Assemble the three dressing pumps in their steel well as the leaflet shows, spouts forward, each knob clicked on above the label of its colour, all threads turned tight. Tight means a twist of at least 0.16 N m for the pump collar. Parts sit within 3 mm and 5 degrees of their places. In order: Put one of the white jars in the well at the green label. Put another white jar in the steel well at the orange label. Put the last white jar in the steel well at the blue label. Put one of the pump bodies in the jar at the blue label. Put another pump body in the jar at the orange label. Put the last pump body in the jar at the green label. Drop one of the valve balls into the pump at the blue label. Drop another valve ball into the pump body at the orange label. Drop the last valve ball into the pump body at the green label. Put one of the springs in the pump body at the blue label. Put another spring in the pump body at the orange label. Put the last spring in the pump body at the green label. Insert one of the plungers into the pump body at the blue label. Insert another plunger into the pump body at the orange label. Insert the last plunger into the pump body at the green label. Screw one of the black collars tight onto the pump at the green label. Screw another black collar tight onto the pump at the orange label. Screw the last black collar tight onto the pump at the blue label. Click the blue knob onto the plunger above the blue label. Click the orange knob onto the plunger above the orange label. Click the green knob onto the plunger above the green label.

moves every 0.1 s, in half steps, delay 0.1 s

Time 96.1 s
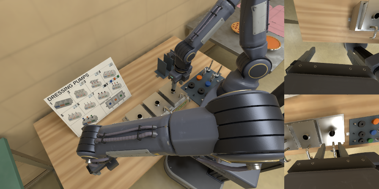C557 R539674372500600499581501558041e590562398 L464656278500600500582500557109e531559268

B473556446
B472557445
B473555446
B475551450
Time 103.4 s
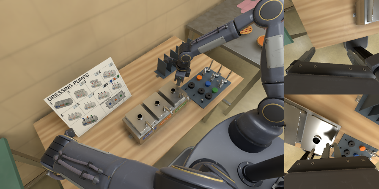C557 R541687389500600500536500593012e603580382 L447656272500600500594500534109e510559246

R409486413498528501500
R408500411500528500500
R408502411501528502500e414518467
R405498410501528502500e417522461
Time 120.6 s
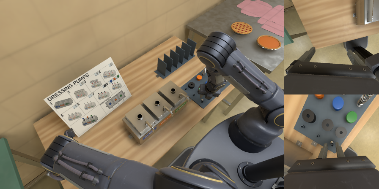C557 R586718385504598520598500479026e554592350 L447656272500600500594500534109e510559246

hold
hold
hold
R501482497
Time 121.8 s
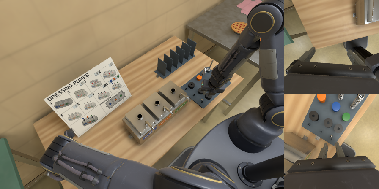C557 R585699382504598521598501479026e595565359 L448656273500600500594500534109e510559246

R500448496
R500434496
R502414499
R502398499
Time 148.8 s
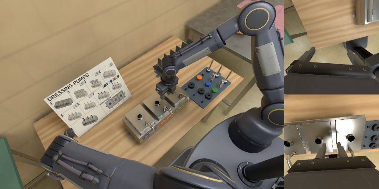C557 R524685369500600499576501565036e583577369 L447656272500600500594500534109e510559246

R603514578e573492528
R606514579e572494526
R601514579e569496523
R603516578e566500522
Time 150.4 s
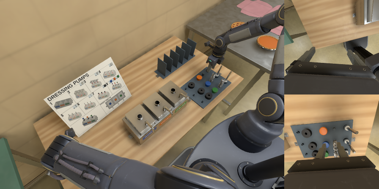C557 R604704431500600499576500565036e632587388 L448656273500600500594500534109e510559246

R514504508
hold
hold
hold
hold
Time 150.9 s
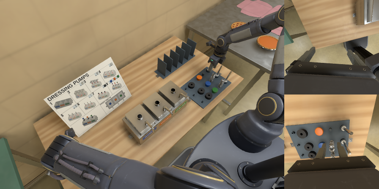C557 R605705432500600500576500565036e633588388 L448656273500600500594500534109e510559246

hold
R499498498
R497498499
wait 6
R508496488
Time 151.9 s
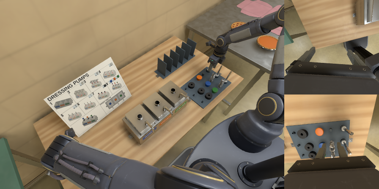C557 R605705432500600500576500565036e632588388 L448656273500600500594500534109e510559246

R517496478
R525502471
R526514468
R519528478
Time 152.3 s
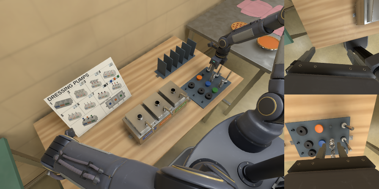C557 R608705428500600500576500565036e634585386 L448656272500600500594500534109e510559246

R507538491e506524517
R501536497e503526518
R501528497
R501514497
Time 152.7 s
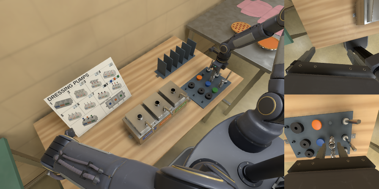C557 R610713426500600500576500565036e635590389 L448656273500600500594500534109e510559246

hold
hold
R500498500501500502463
hold
R501500497
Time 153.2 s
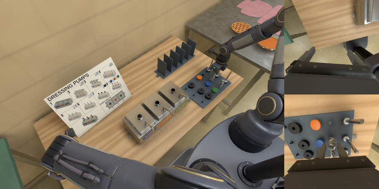C557 R610714426500600500576500565036e635590389 L448656273500600500594500534109e510559246

R501500497
hold
hold
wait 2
R499480498
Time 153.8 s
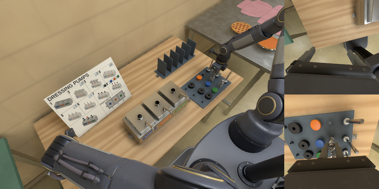C557 R610714426499600500576500565021e635590390 L448656273500600500594500534109e510559246

R499460498
R496436495
R487422488
R461416472
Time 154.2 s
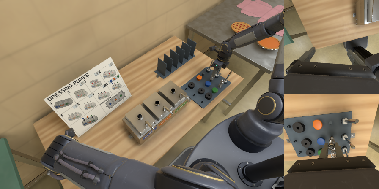C557 R609705425499600500576500565021e636583383 L448656273500600500594500534109e510559246

R439418457
R419428446
R410438438
R404448434
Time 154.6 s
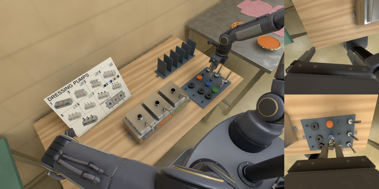C557 R595688416500600501576500565021e631572374 L448656272500600500594500534109e510559246

R401452431
R401460431
R401466431
R398470430e457498499
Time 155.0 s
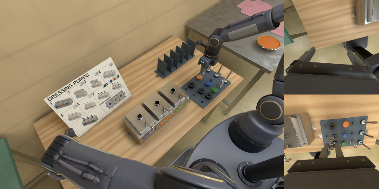C557 R574679402500600501576500565021e623568370 L447656272500600500594500534109e510559246

R398474430
R397476428
R395478429
R395478429
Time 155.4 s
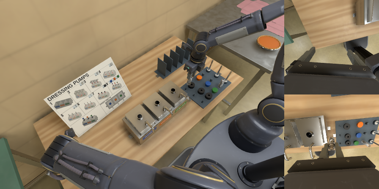C557 R552674388500600500576500565021e611569370 L447656273500600500594500534109e510559246

R398480430
R398480430
R397482428
R403490432498500501500
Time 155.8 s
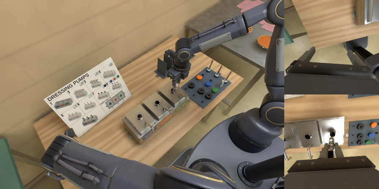C557 R530670373500600500576500565021e595571368 L447656272500600500594500534109e510559246

R415498441e428526491
R433508453
R453516467
R476522481
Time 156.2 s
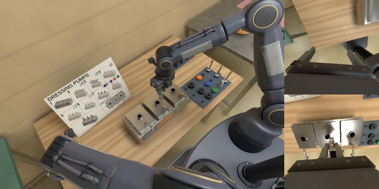C557 R513670362500600500576500565021e581576366 L447656272500600500594500534109e510559246

R493522494
R502514499
hold
hold
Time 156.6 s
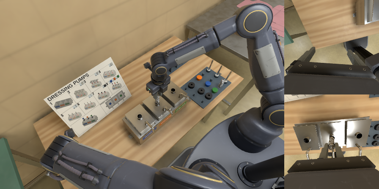C557 R510674360500600500576501565021e579577366 L447656272500600500594500534109e510559246

hold
hold
hold
R505498502
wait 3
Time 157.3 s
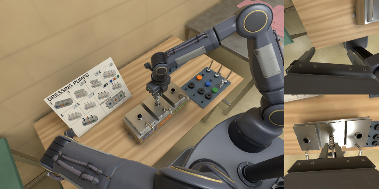C557 R511674360500600500576500565021e579577366 L447656272500600500594500534109e510559246

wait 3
R503500501
R503504501
R503508501
R502510499
R502506499
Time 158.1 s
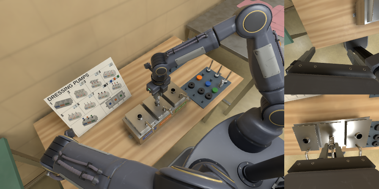C557 R510676361500600500576500565021e579578366 L447656272500600500594500534109e510559246

hold
hold
R504516500
R504536500
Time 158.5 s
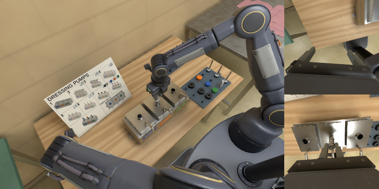C557 R510677361500600500576501565021e578578366 L447656272500600500594500534109e510559246

R504552500
R502552499
R502542499501500502500
R502526499501500502512
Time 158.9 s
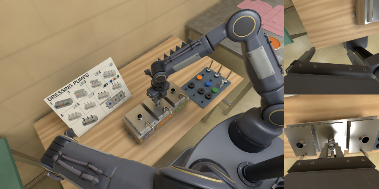C557 R510688361500600500576501565021e574583367 L447656272500600500594500534109e510559246

R504512499
hold
hold
hold
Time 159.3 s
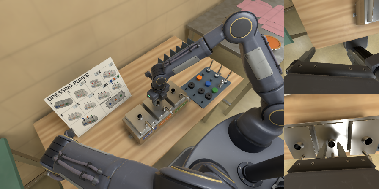C557 R511690360499600500576501565033e573583367 L447656272500600500594500534109e510559246

hold
R503482501
R508468503
R525464514500498500503
R548470529e547480516
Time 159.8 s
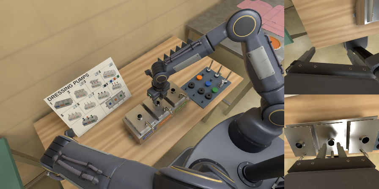C557 R512685362499600500576501565033e577580367 L447656272500600500594500534109e510559246

R574484547500500500500e565478524
R593496558e574478525
R606506564e580478525
R609512565e579484521
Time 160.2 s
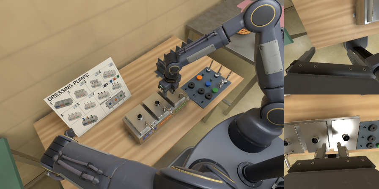C557 R530683373499600500576501565036e592575372 L447656272500600500594500534109e510559246

R611518566e576488518
R611520565e572492515
R613522559e570494514
R614526557e568498510
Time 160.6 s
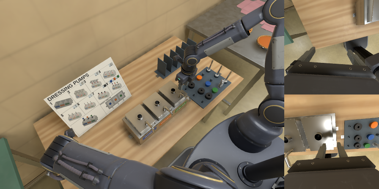C557 R550687385499600500576501565036e604573375 L447656272500600500594500534109e510559246

R614528552e563500508
R615530548e559504507
R618532549e559506507
R616534550e555510509
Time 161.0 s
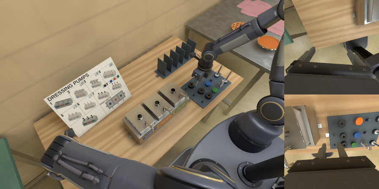C557 R577694397499600500576501565036e621573377 L447656272500600500594500534109e510559246

R614534552e554516511
R610530556e552518512
R605528560e552522512
R597524557e548524514
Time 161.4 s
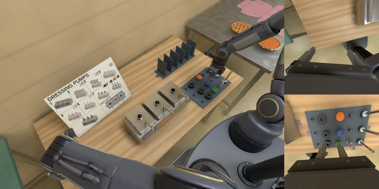C557 R600701409499600499576501565036e633577379 L448656273500600500594500534109e510559246

R583520549e541524512
R567514541e531520509
R545510528e522516507
R528506517502500499500e512510504
